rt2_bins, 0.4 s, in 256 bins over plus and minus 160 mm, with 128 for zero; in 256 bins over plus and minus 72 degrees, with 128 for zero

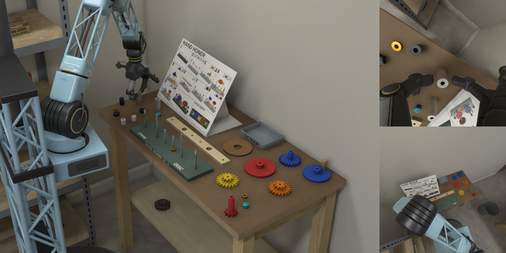R 521 444 41, 5 3 -100, 79 61 6, 37, tips 0 -31 158, 30 124 157, 0 29 160, -30 125 157. Base. Camera -333 -1745 1321, 39 76 -53, 89 -46 0

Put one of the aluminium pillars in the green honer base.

0 128 128 128 128 128 128 235 128 135 128 128 128 128 128 122 128 128 128 128 128 128 128
